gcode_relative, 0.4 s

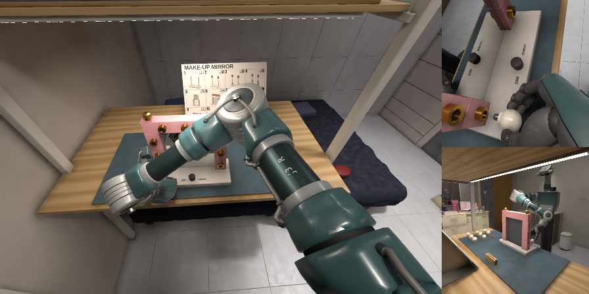R 537 66 69, 76 21 -62, -17 -85 -49, 26, tips 15 25 124, 24 66 125, 6 66 125, -10 43 56, -22 42 51. Base. Head -17 45. Camera 132 -24 591, 68 -21 -71, -29 -96 0

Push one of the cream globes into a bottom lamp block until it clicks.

G91 G1 X2.1 Y0.1 Z-0.5 A0.2 B-0.1 C0.1 S11.9
